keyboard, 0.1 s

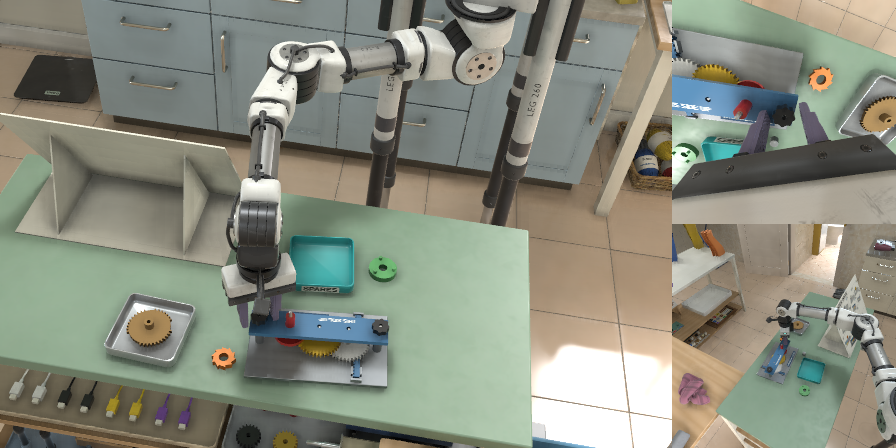R -67 1066 809, -1 100 0, -94 0 -34, 42. Base. Camera 2008, 4 72 69, 100 -6 0

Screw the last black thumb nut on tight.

> r1 q12
